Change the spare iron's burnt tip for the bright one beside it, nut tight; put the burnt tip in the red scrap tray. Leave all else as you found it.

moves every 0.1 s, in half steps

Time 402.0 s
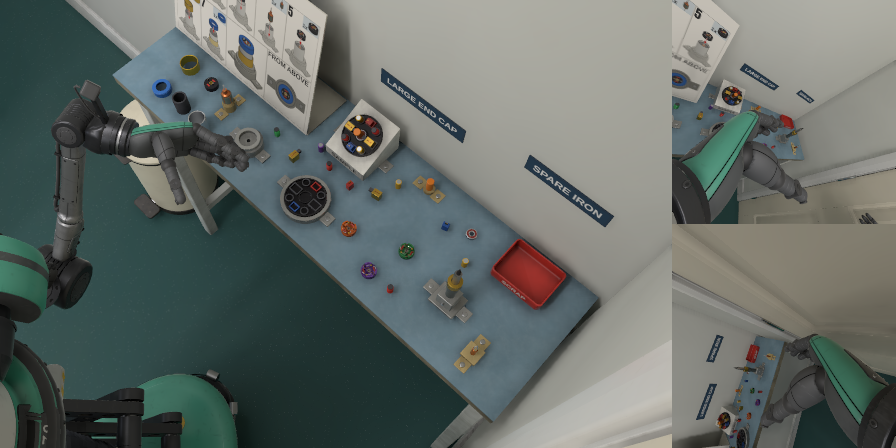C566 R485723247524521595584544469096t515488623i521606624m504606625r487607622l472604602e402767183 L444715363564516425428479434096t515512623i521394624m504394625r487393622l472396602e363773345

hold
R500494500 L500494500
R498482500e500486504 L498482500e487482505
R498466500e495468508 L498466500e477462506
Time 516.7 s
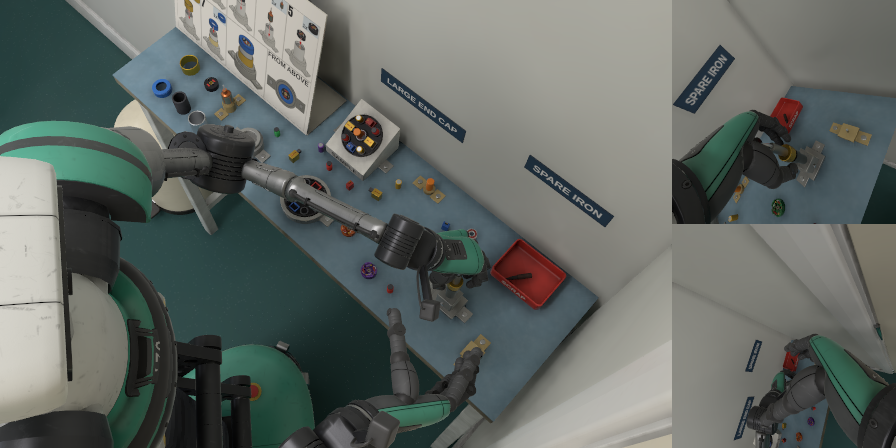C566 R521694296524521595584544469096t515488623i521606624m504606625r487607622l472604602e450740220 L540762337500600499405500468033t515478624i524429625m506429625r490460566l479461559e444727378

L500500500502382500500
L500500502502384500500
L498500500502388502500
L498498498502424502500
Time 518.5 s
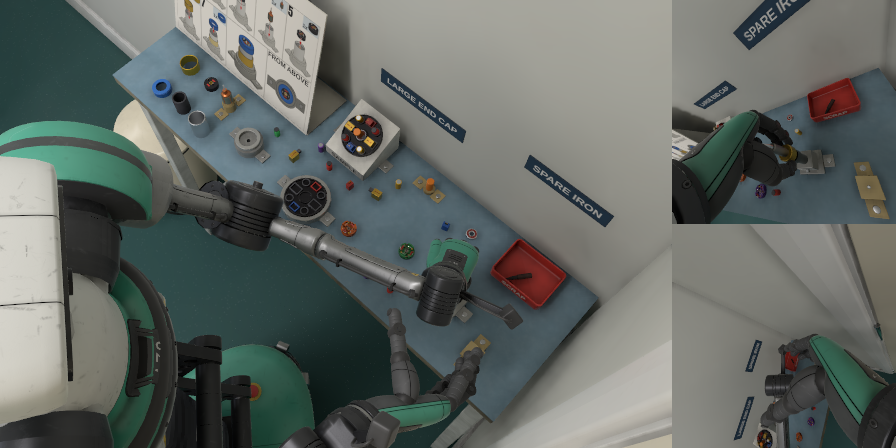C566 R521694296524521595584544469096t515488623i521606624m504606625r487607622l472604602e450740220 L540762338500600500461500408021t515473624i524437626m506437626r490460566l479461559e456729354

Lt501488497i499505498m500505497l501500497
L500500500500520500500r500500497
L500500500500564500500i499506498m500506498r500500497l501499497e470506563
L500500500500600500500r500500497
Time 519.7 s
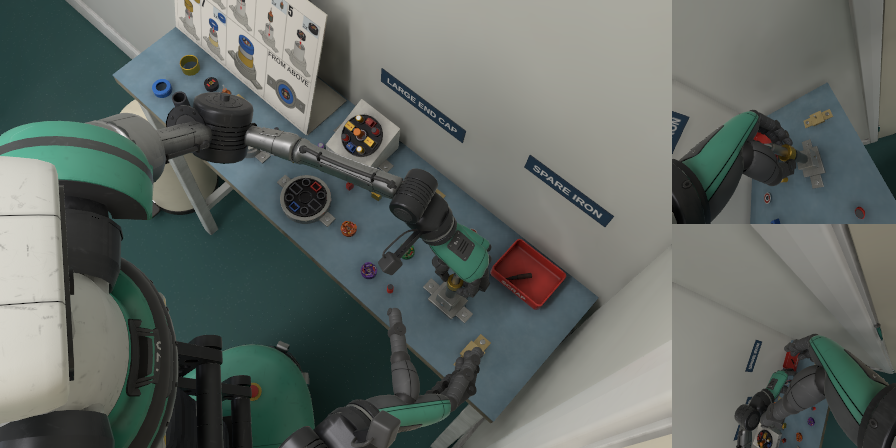C566 R521694296524521595584544469096t515488623i521606624m504606625r487607622l472604602e450740221 L539762337500600501421500561019t515471624i524438625m507438625r490459557l479459552e446718388

L500502500500616502500
L500502500500618500500r499499499l500499499
L498502500500620500500
L498502500500618502500
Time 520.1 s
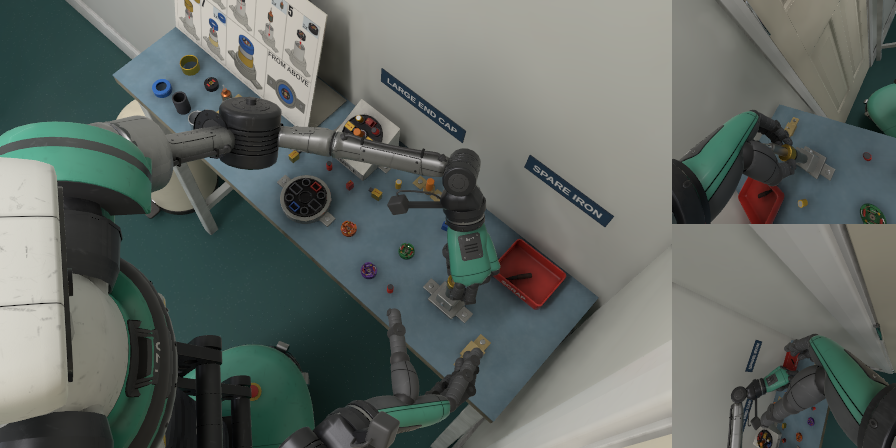C566 R521694296524521595584544469096t515488623i521606624m504606625r487607622l472604602e450740221 L540762337501600501489499599019t515472624i524438625m507438625r490458556l478458551e460712380

L500502500500614502500
L500500500500600500500
L498500502500562500500
L498500502502524500500
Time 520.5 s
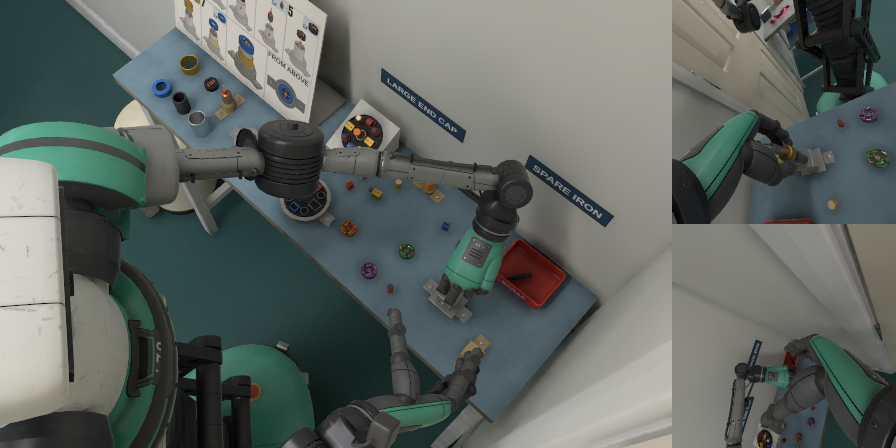C566 R521694296524521595584544469096t515488623i521606624m504606625r487607622l472604602e450740221 L540762337501600499550500586019t516472624i524438625m507438625r490458556l478458551e475701363

Lt499488497m499505498r500499500
hold
Lt500492498i500503499m500504498
L500500500500498500500t501498500i500501500m501501500r500501500
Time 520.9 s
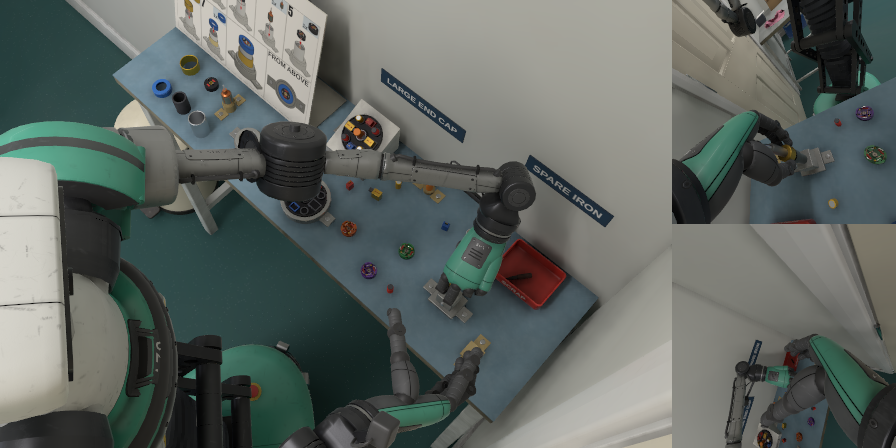C566 R521694296524521595584544469096t515488623i521606624m504606625r487607622l472604602e450740221 L539762337500600500554500584019t515472624i524438625m506438625r490457556l478458551e475701362

L500500500500496500500t501501500i500499500m501500500
L500500502500492500500t501502500i500498500m500499500
L500502502500480500500t501502500i500498500m500498500
L500502502500442500500t501502500i500497500m500497500
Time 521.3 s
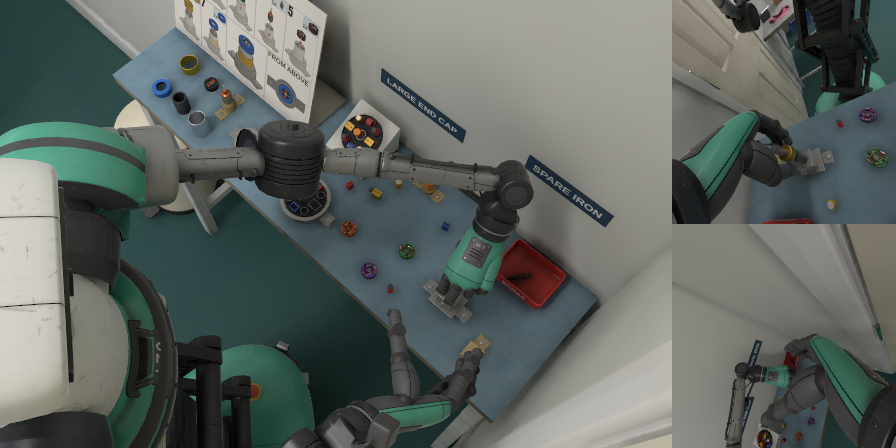C566 R521694296524521595584544469096t515488623i521606624m504606625r487607622l472604602e450740221 L540762337500600500548500588023t516474624i524436625m507436625r490458556l478458551e474703364

L500502500500406500500t500504500i500494500m500493500r500500502l500501501
L498498502500386498500t499502500i500494500m500493500r500501504l500501503
L498496500498384498500r500503504l501502506e406544585
L500496498498382498500r500501506l500501504
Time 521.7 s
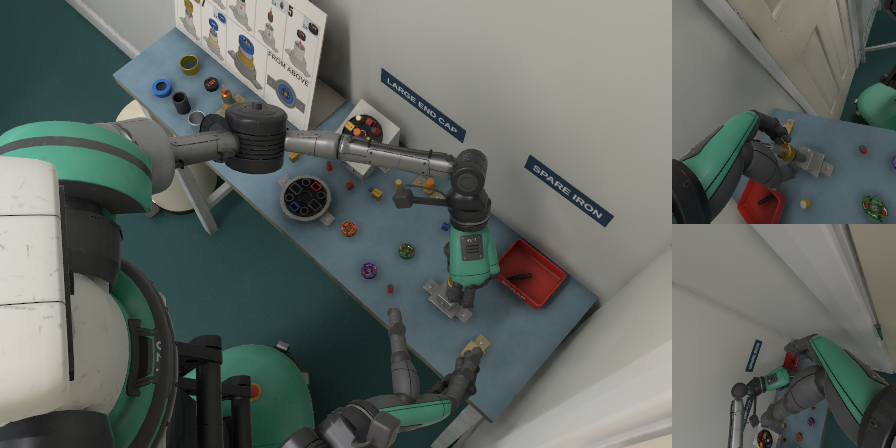C566 R521694296524521595584544469096t515488623i521606624m504606625r487607622l472604602e450740221 L539763338500600501479499598032t515477624i524430625m507429625r490459559l478459554e457714381

L500498496498384498500
L501498494498386498500l500500502e435532526
L500498496498388498500r500500502e450544497
L502498498498386498500r500500502
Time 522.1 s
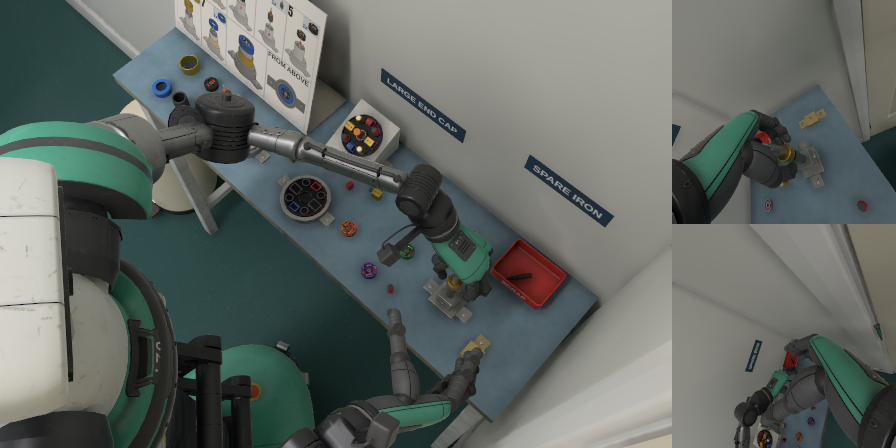C566 R521694296524521595584544469096t515488623i521606624m504606625r487607622l472604602e450740220 L539763337499600500416499554033t515477624i524430625m507429625r490460564l478460557e445720387

L502498500500384498500r500500502l501500502
L502498500500382498500
L502498498500382498500
L502498500502382498500l500501501
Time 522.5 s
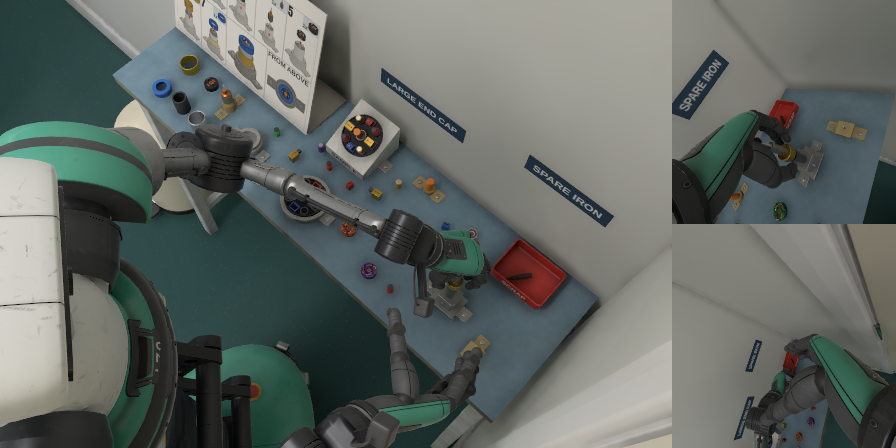C566 R521694296524521595584544469096t515488623i521606624m504606625r487607622l472604602e450740221 L539763337500600499401500486033t515477624i524430625m507429625r490460566l479460559e444728377

L502498500502384500500
L500500500502384502500e556504401
L500500500502390502500e559486411
L498498498502428500500
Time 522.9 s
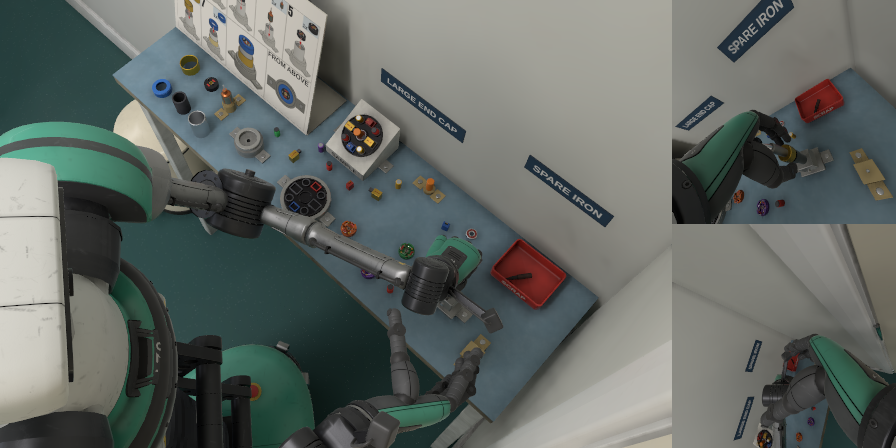C566 R521694296524521595584544469096t515488623i521606624m504606625r487607622l472604602e450740221 L540763338501600499450499414033t515477624i524430625m507429625r490460566l478461560e454730358

L498498498502470500500
L498500500
hold
hold
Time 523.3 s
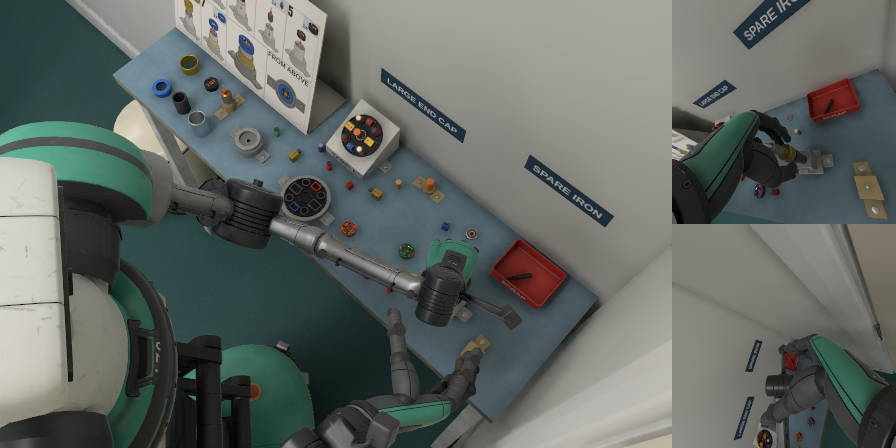C566 R521694296524521595584544469096t515488623i521606624m504606625r487607622l472604602e450740220 L540762337501600500461500408033t515477624i524430625m507429625r490460566l478461560e456729355

hold
Lt500496500i500504500m500505500
hold
Lt500496500i500504500m500506500
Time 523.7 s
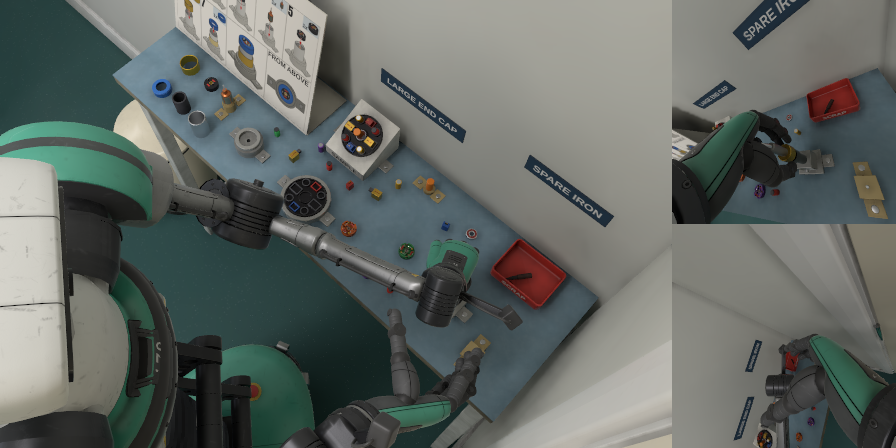C566 R521694296524521595584544469096t515488623i521606624m504606625r487607622l472604602e450740220 L540762337501600500461500408027t515474624i524432625m507432626r490460566l478461560e456729355

Lt500496500i500505500m500506500
Lm500506500
Lt500501500i500505500m500506500
Li500505500m500500499
Lt500497500i499501500m499503499
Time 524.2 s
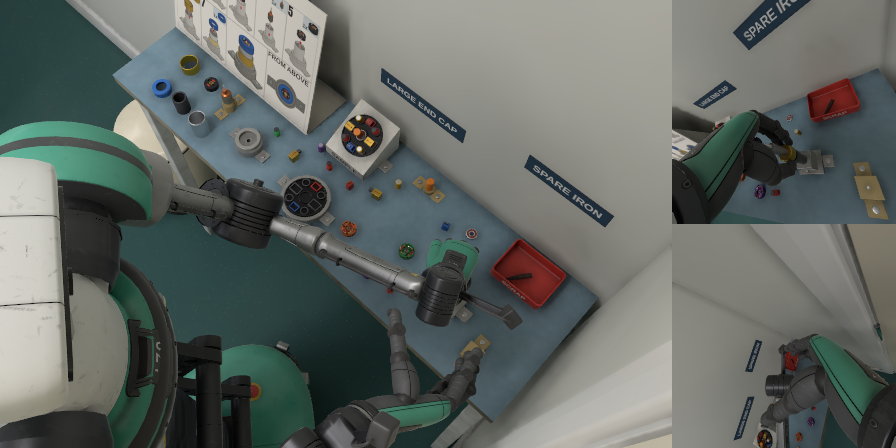C566 R521694296524521595584544469096t515488623i521606624m504606625r487607622l472604602e450740220 L540762338501600500461500408021t515474624i524438626m507437626r490460566l478461560e456729355

Lt500491498i499501499m499504498r500500499l501500499
Lt501490498i499503498m500506498r500500497l501500497
L500500500500524500500t501492498
L500500500500568500500i499505499m500506498r500500497l501500497
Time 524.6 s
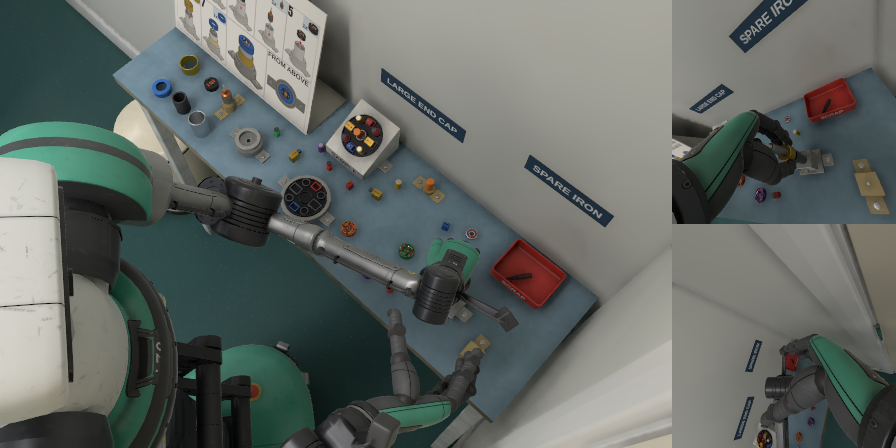C566 R521694296524521595584544469096t515488623i521606624m504606625r487607622l472604602e450740220 L540762337500600500451500413019t515472624i524438625m507438626r490460563l479461557e455729356

L500498498500604500500t500492498r500500497l501499497
L500500498500618500500e450490604
L498500498500618500500r500500497l500500498
L498500498500618500500t500490498m500506498r500499497l500500498
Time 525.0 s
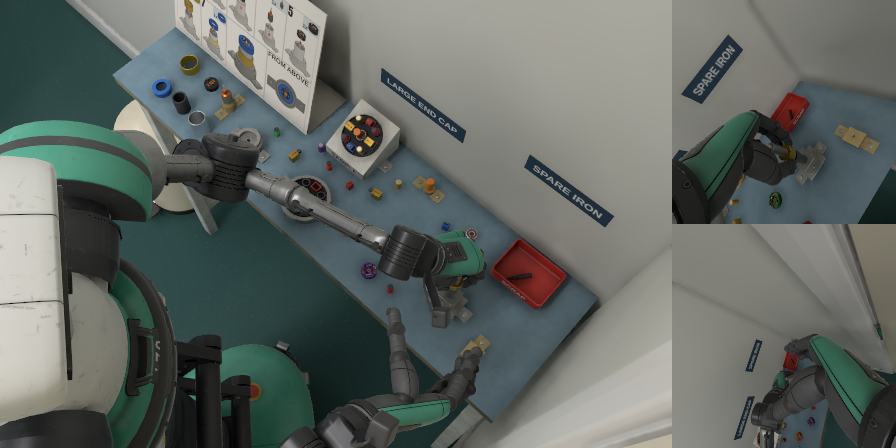C566 R521693296524521595584544469096t515488623i521606624m504606625r487607622l472604602e450740220 L540762337500600501403500475019t515472624i523438625m506438626r490460560l479460554e446728375

L498500498500618500500t500489497i500505498m500507497l500500498
L498500498500618500500r500499498l500499498
L498500500498618500500t500489497r500499498
L498500498498616502500l500499499e535442533
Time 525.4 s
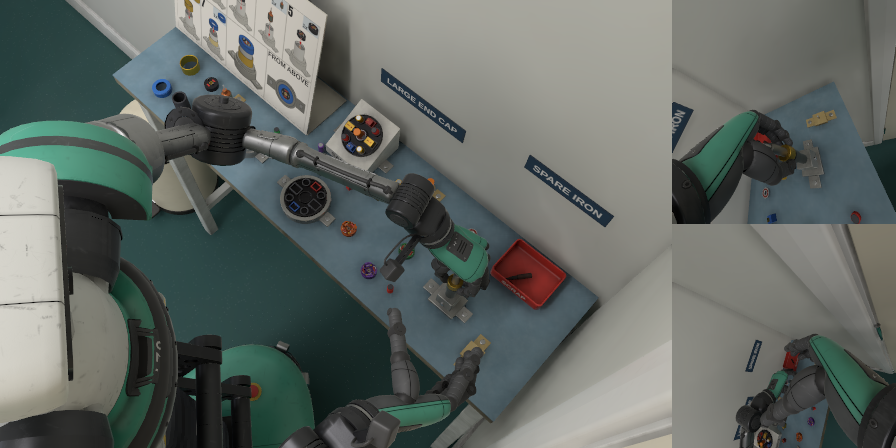C566 R521694296524521595584544469096t515488623i521606624m504606625r487607622l472604602e450740220 L539763337500600501416500554018t515471624i524439625m506438626r490459557l479460552e444720387

L498500500498614502500l500499499e553440515
L500500502500612502500r499499499
L500500502500614500500
L498500500500616502500
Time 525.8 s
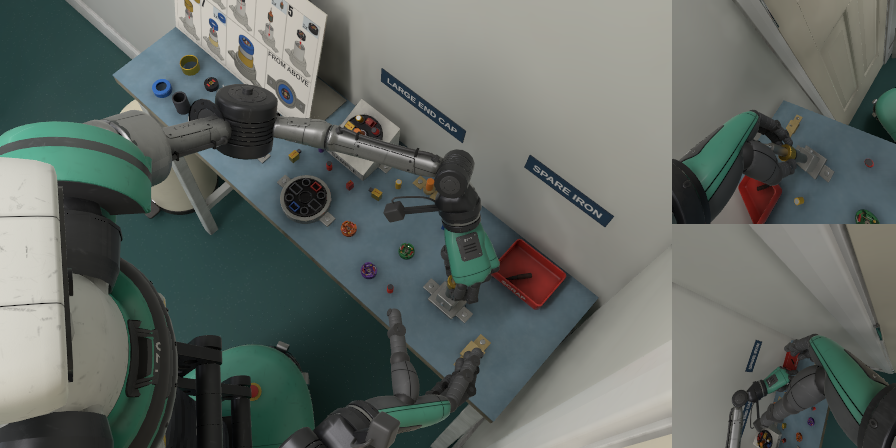C566 R521693296524521595584544469096t515488623i521606624m504606625r487607622l472604602e450740220 L540763337501600501469499595018t516471624i524438625m506438625r490458556l478459551e456711385

L498500500500618502500
L500502500500614502500
L500500500500602502500
L498498500502562502500
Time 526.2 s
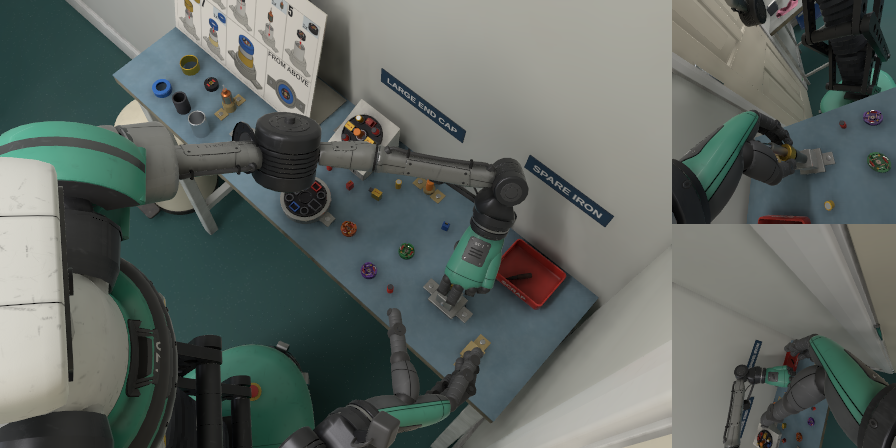C566 R521694296524521595584544469096t515488623i521606624m504606625r487607622l472604602e450740221 L540762337500600499550500586018t516471624i524438625m507438625r490458556l478459551e473702366

L498500500502526500500
hold
L498500502t498492498i499503499m500505498
Lr500499500
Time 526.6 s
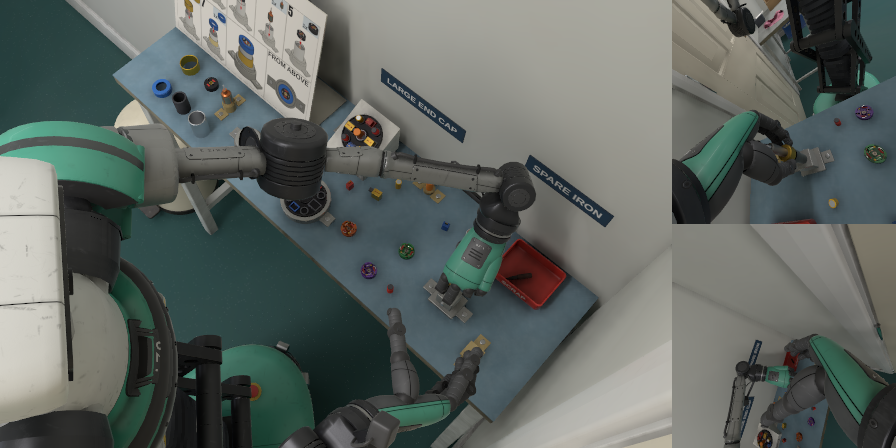C566 R521694296524521595584544469096t515488623i521606624m504606625r487607622l472604602e450740221 L539762337501600500555500584018t515472624i524438625m507438625r490458556l478459551e476700362

hold
L500500500500498500500t499494499i500502500m500504499
L500500500500496500500t500498500i500501500m500501500r500501500
L500500502500494500500t500501500i500499500m500499500
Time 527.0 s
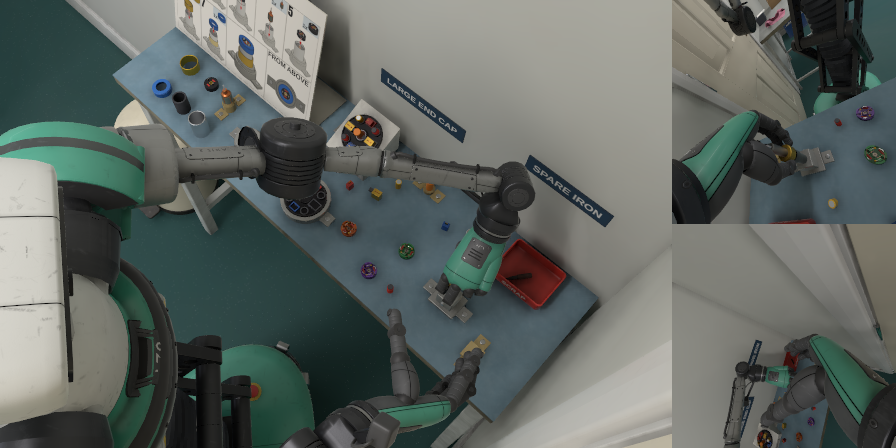C566 R521694296524521595584544469096t515488623i521606624m504606625r487607622l472604602e450740220 L539762337501600500553500585020t515473624i524438625m507437626r490458556l478459551e475700363

L500500502500492500500t500501500i500499500m500499500
L500500500500480500500t500502500i500498500m500498500
L500500500500444500500t500503500i500497500m500498500
L500500500500408500500t500505500i500494500m500493500r500500502l500501501e427546596
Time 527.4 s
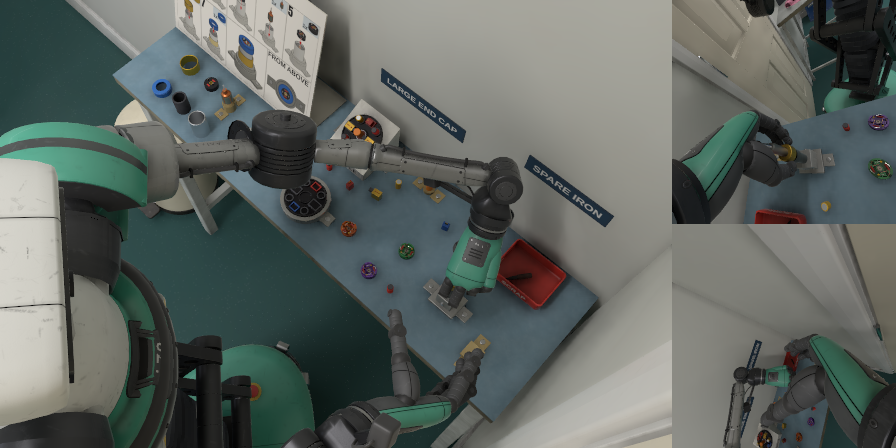C566 R521694295524521595584544469096t515488623i521606624m504606625r487607622l472604602e450740220 L540763337500600501529499596025t515475624i524435625m507435626r490458556l478459551e471704369

L500500502498388500500t500503500i500494500l500501503
L498498500498384498500r500501506
L498496498498384498500r500501504l501501505
L500496496498388498500m500500499
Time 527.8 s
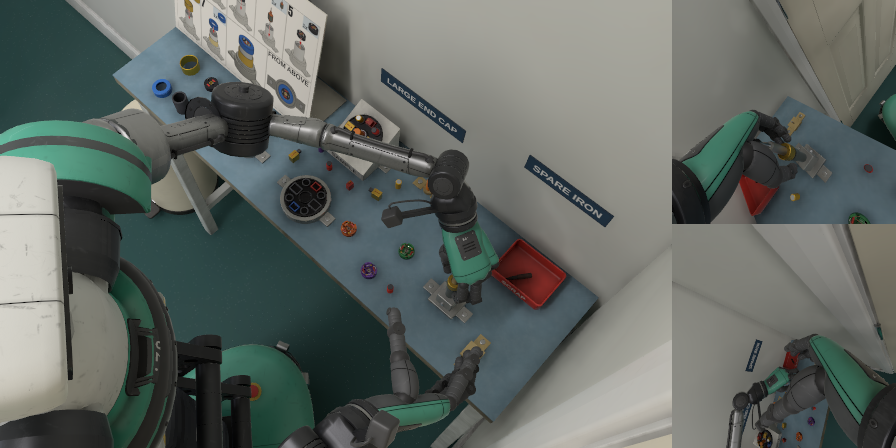C566 R521693296524521595584544469096t515488623i521606624m504606625r487607622l472604602e450740220 L539763338500600501460499592033t514477624i524430625m507429626r490459561l478460554e454711387

L500498496498390498500r500500502l500500503e439532526
L500498498498392498500r500500502l500500502
L500498498498390498500r500500502
L502498498498388498500r500500502l501500502
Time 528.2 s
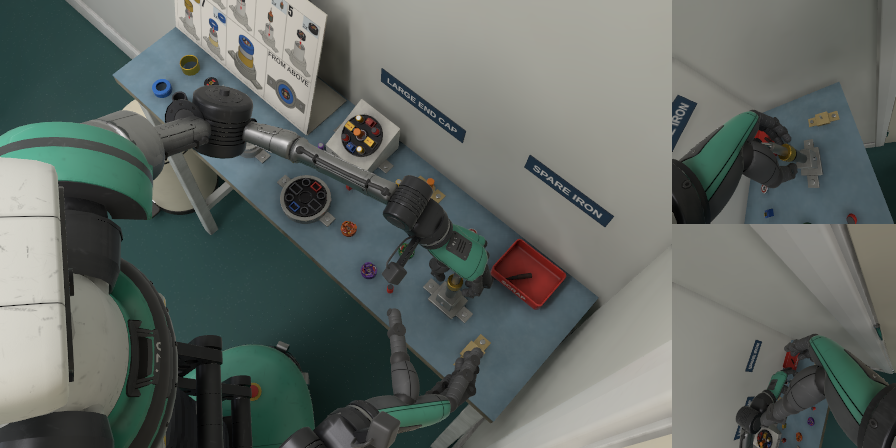C566 R521694296524521595584544469096t515488623i521606624m504606625r487607622l472604602e450740221 L539762337500600500405500530033t514478624i524430625m507430625r490459564l478461558e445717390

L502500498500384498500r500500502
L502498500500382500500
L502498500500382500500r500501501l500501501
L500500500502382500500
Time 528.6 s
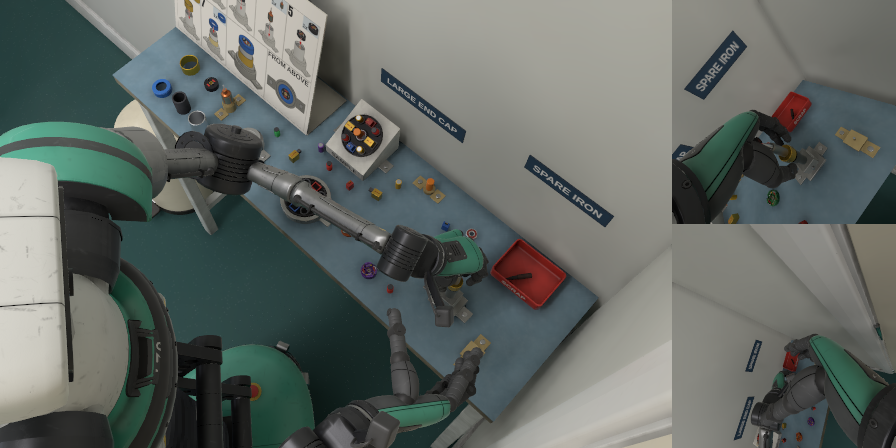C566 R521694296524521595584544469096t515488623i521606624m504606625r487607622l472604602e450740221 L540762337501600499412500452033t514478624i524430625m507430625r490460566l479461560e447726377

L500500500502382502500
L500500500502386502500
L498500498502420502500
L496500498502462502500
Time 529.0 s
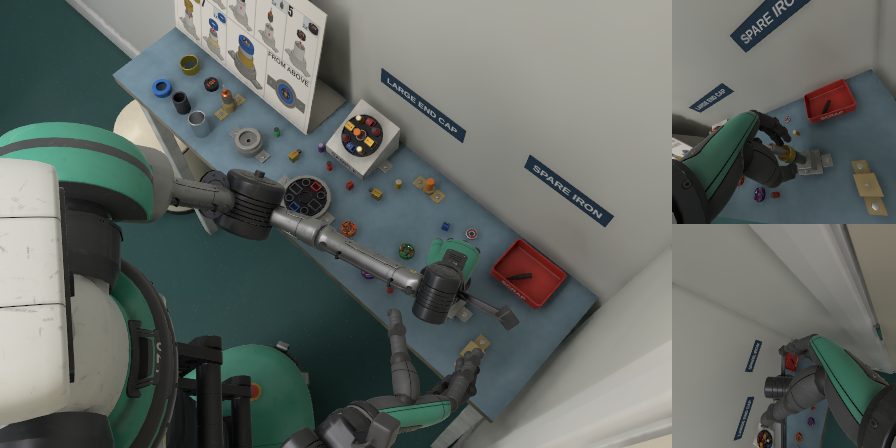C566 R521694296524521595584544469096t515488623i521606624m504606625r487607622l472604602e450740221 L540762337501600500460500408033t514478624i524430625m507430625r490460566l478461560e456728358

hold
hold
hold
hold
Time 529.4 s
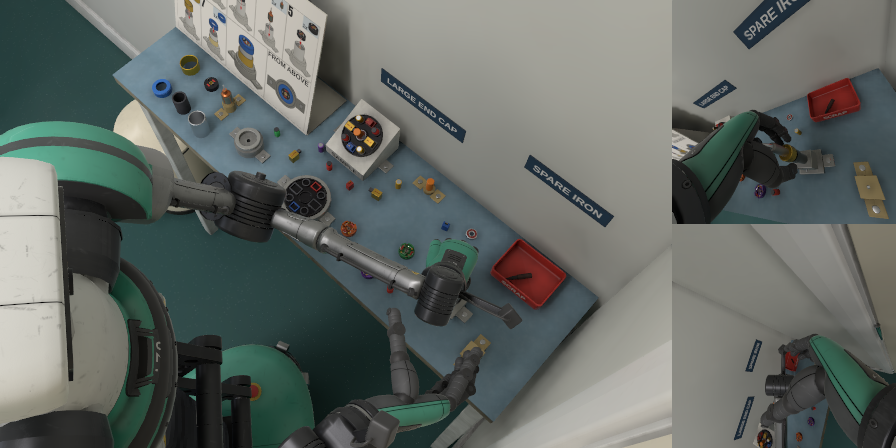C566 R521693296524521595584544469096t515488623i521606624m504606625r487607622l472604602e450740221 L540762338501600500462500408033t514478624i524430625m507430625r490460566l478461560e457728357

Lt501495500i499504500m500504500
hold
Lt500495500i500504500m500504500
Lt500495500i500504500m500504500
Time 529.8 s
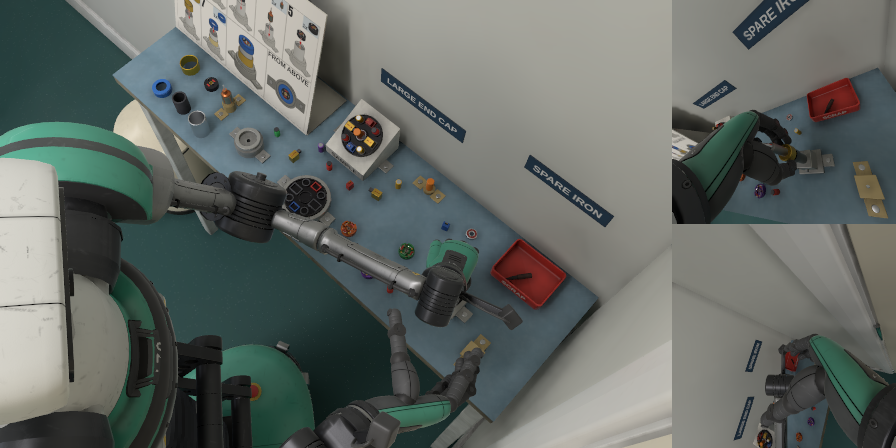C566 R521694296524521595584544469096t515488623i521606624m504606625r487607622l472604602e450740221 L540762337500600500461500408024t515473624i524434625m507434625r490460566l478461560e457728357

Li500504500m500504500
Lt500501500i500504500m500504500
Lt500498499i499500500m499500500
Lt500493498i500502499m500501499r500500499l500499499
Lt501488497i499503499m500503499r500500497l501500497
Lt501487497i500505499m500505498
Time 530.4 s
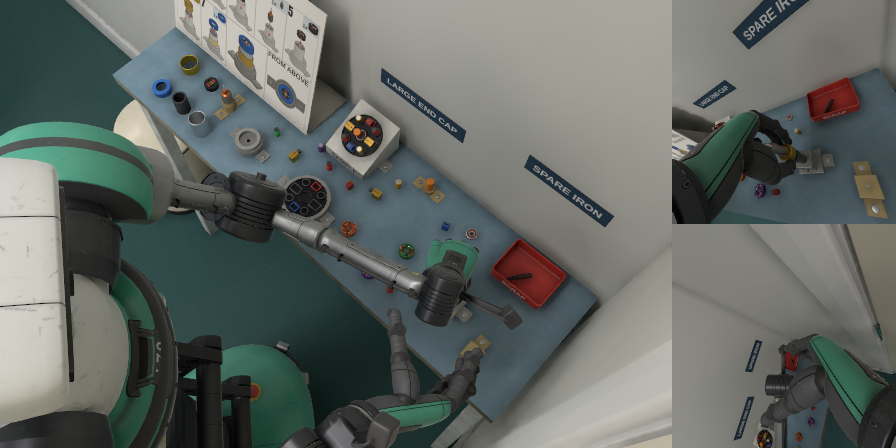C566 R521694296524521595584544469096t515488623i521606624m504606625r487607622l472604602e450740221 L540762337500600500461500408020t515471624i524436625m507436625r490460565l478461559e457728357

L500498500500516500500r500500497l501499497
L502500500500560500500r500500497l501499497e475500556
L502500500500598500500
L500498500500616500500r500500497l500500498
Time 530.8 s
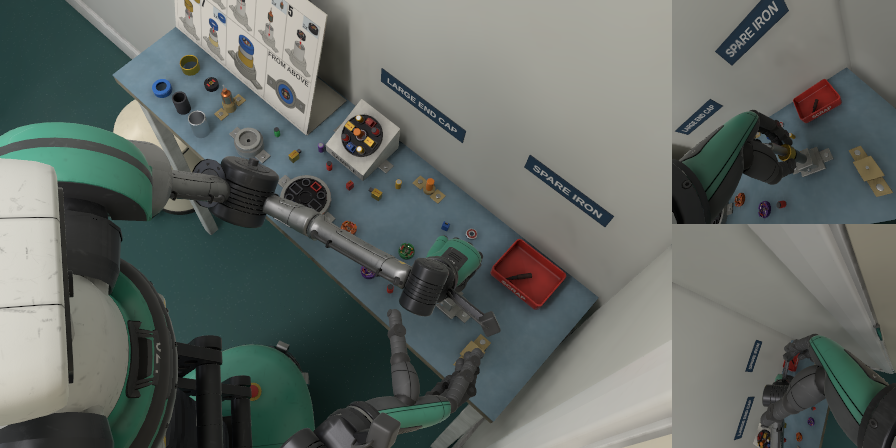C566 R521693295524521595584544469096t515488623i521606624m504606625r487607622l472604602e450740221 L540762337500600500439500421019t515470624i524437625m506436625r490460561l479460555e452728366

L500500500500620500500r500499497l500500498
L502500500500620500500e461464595
L502500498500618500500r500499498l500499498
L500500498498616500500
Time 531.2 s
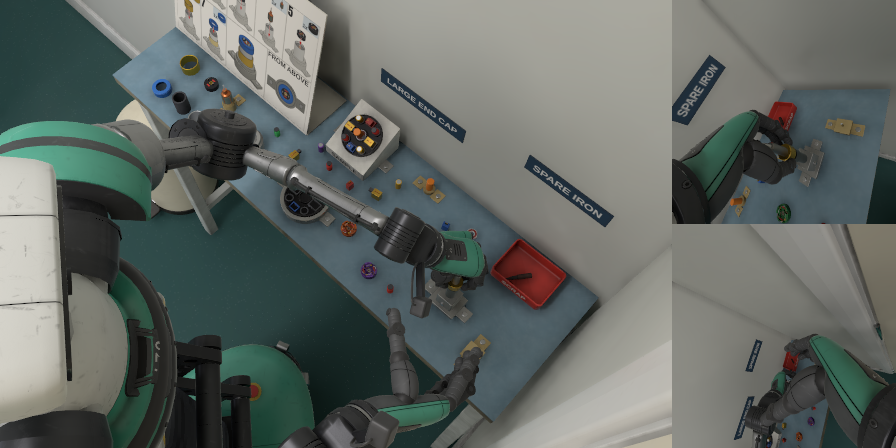C566 R521693296524521595584544469096t515488623i521606624m504606625r487607622l472604602e450740220 L539763337499600501400499501019t516470624i524437625m506437625r490459558l479460553e445722384

L500500498498614500500
L500500498498610500500r500499499l500499499e519456528
L502500500498606500500
L502500500498606500500
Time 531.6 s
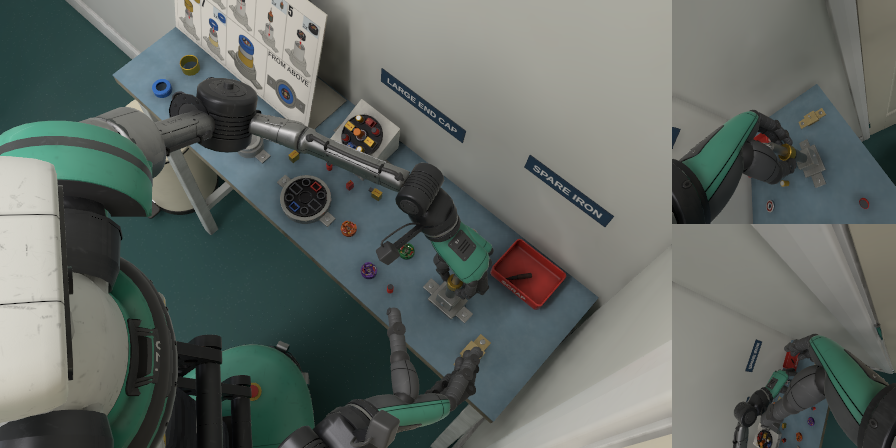C566 R521694296524521595584544469096t515488623i521606624m504606625r487607622l472604602e450740221 L539763337500600501429499570018t516470624i524437625m506437625r490458557l478459552e448714390

L500500498498610500500r499499499
L500500498500616502500
L500500498500618502500
L498502498500616502500
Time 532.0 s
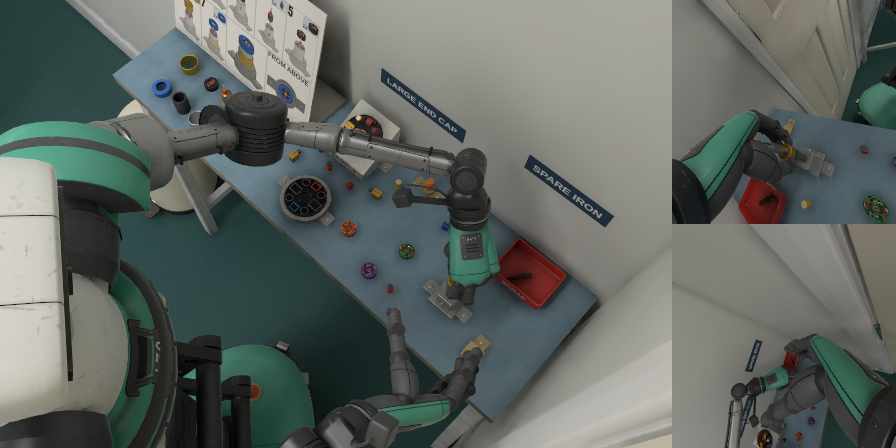C566 R521694296524521595584544469096t515488623i521606624m504606625r487607622l472604602e450740221 L540762338501600500499500600018t517470624i524437625m506437624r490458556l478458551e462709379

L498502498500610502500
L498500498502584502500t498490497i499505498r500499499
L498500498502544502500
hold
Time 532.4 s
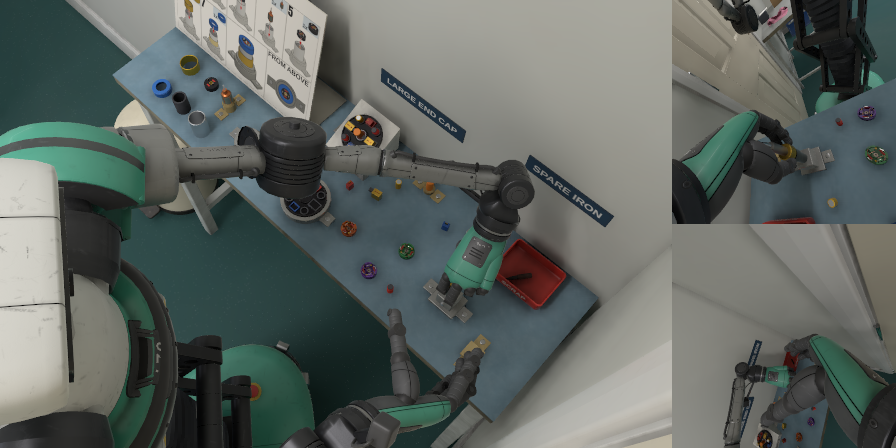C566 R521694296524521595584544469096t515488623i521606624m504606625r487607622l472604602e450740221 L540762338501600499553500585018t517470624i524437625m506437624r490457556l478458551e475700363

hold
hold
L498500498t499495499i499502500m500502500
L498500498500496500500t501500500i500499500m500501500
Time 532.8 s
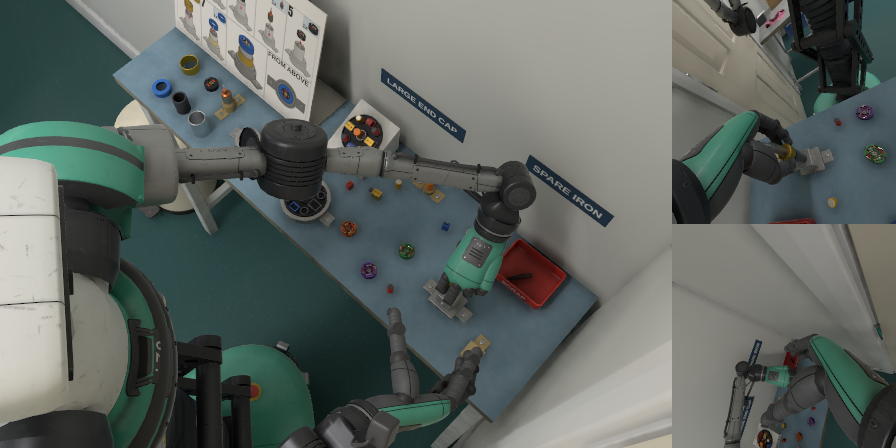C566 R521694296524521595584544469096t515488623i521606624m504606625r487607622l472604602e450740221 L540762338500600500554500584019t516471624i524437625m506437625r490457556l478458551e476700362

L498500498500492500500t501501500m500499500
L498500500500482500500t500501500i500498500m500498500e487508527
L500500500500448500500t500501500i500497500m500497500
L500500500500410500500t500502500i500497500m500497500
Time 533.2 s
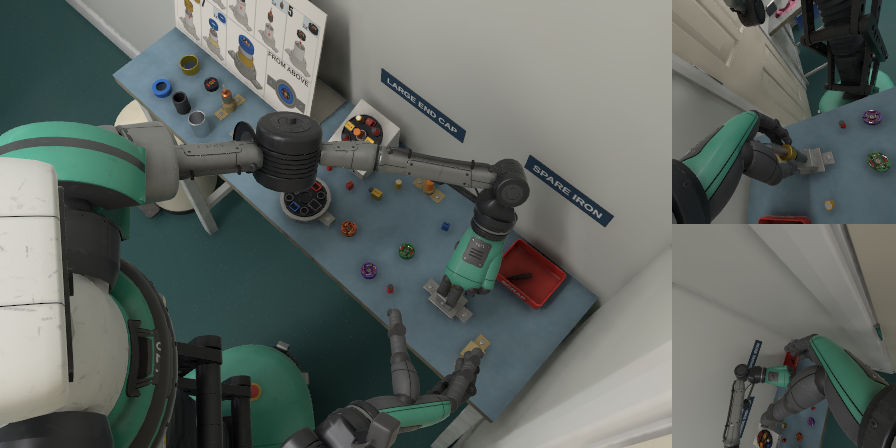C566 R521693296524521595584544469096t515488623i521606624m504606625r487607622l472604602e450740220 L540762337500600500539499592024t516473625i524435625m506435625r490457556l478458551e472703368

L498500502500388500500t500504500i500496500m500495500r500502504l500501502
L498498502498382498500i500496500r500501504l501503503e409536596
L498498500498384498500t499502500r500502507l501502505
L498498496498388498500l500501503e426518557
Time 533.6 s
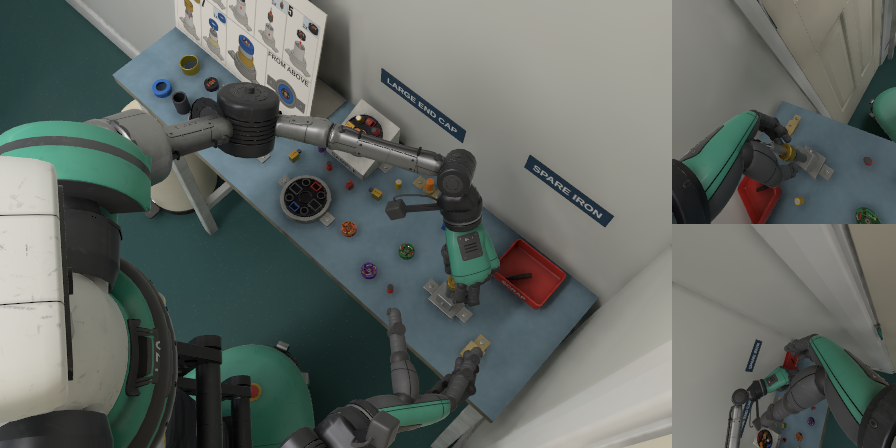C566 R521694296524521595584544469096t515488623i521606624m504606625r487607622l472604602e450740220 L539763338500600501462499592032t516477625i524430625m506430625r490459560l479461554e455710387

L500498496498390498500m500499501r500500504l500500502e437534526
L502498498498392498500r500500502l500500502
L502498500498392498500m500499500r500500502
L502496500500390498500l501500502
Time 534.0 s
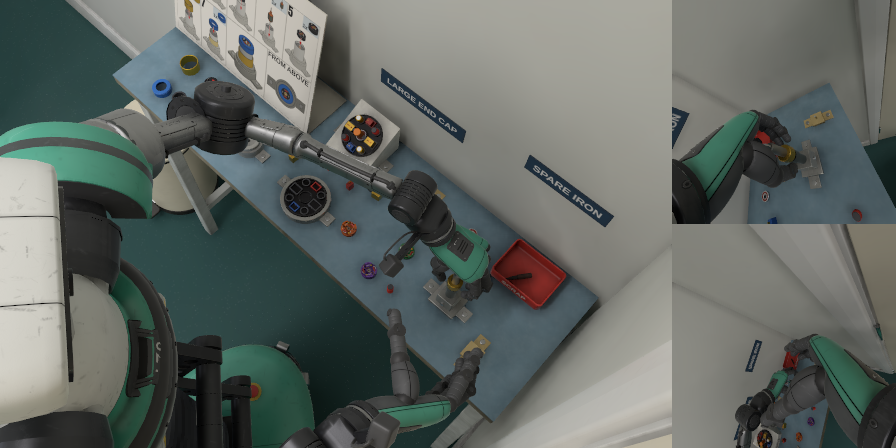C566 R521694296524521595584544469096t515488623i521606624m504606625r487607622l472604602e450740220 L539763337499600500409499541033t515477625i524430625m506429626r490459564l478461557e445716390

L502498498500388498500r500500502l501500502
L502498500500384498500
L502498500500382500500
L502500502502382500500
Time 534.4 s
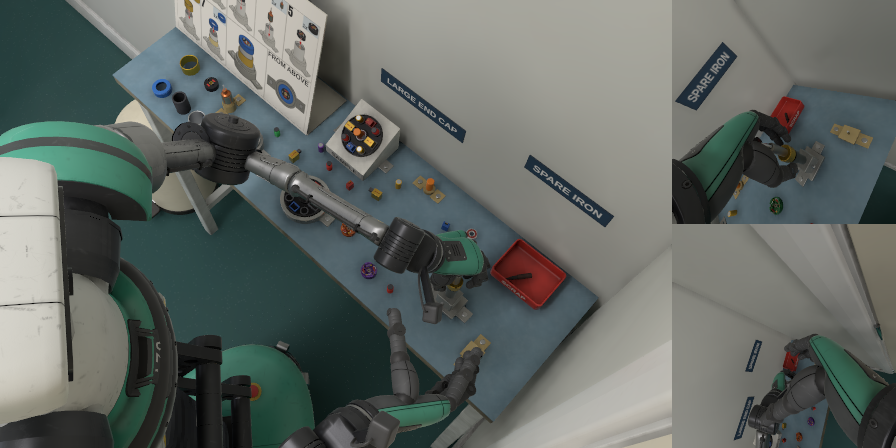C566 R521694296524521595584544469096t515488623i521606624m504606625r487607622l472604602e450740221 L540762337500600499407500464033t515477625i524430625m506429625r490459566l479461559e447725379

L502500502502382502500
L500500502502384502500
L498498500502412502500
L496500500504454502500
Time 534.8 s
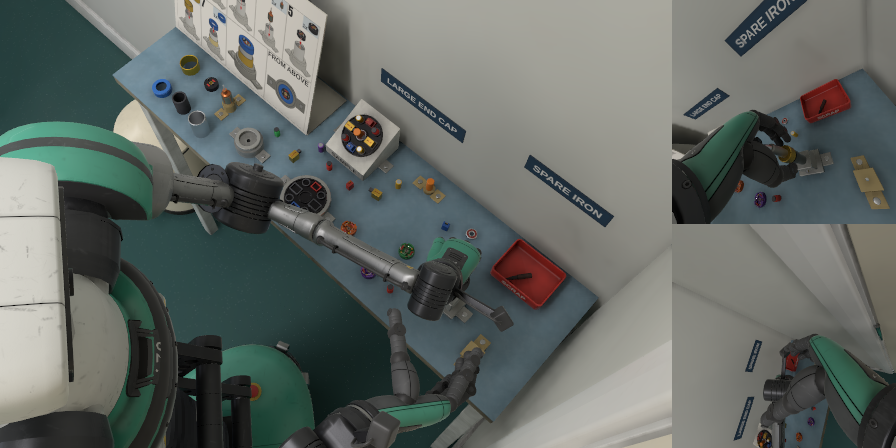C566 R521694296524521595584544469096t515488623i521606624m504606625r487607622l472604602e450740221 L540762337501600499456500410033t515477625i524430625m506429625r490459566l479461559e456728359

L498500500
hold
L498500500500500500500t500499500i500499500
Lt500494500i500504500m500505500
